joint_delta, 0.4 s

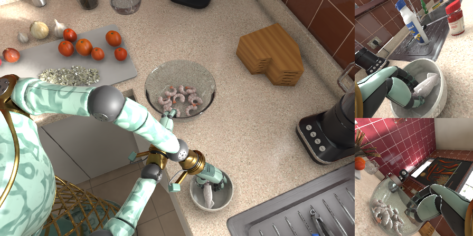R joints 50 -10 101 52 -165 11 32, 424 235 82, 29 72 -63, 24 59 77, 1, tips 14 32 104, 20 45 105, 4 47 105. L joints 108 -15 8 70 52 1 -44, 520 27 30, -3 -12 -99, -98 17 0, 27, tips 12 -20 104, 18 -59 106, 3 -58 105. Torso joints 736. Camera 416 -180 835, 3 48 -88, 100 -8 0

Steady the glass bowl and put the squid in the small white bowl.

R497503503505500502497507t500496500i501505500m500505500 L536493492524506484510510t500505500i500495500m500495500
